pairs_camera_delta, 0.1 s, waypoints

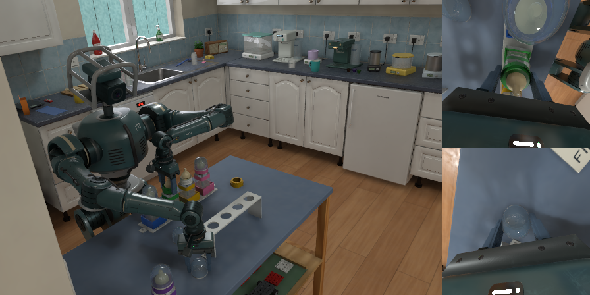R -71 385 1182, 7 90 43, -100 8 0, 54. L -209 162 1456, 5 90 44, -72 -27 64, 59. Base. Camera 867, -6 -90 -42

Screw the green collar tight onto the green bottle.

R: position x=+0 y=+0 z=+0 grip=-3 | L: position x=+2 y=+0 z=-1 rotation rx=+0.0 ry=+0.0 rz=-0.3 grip=+9
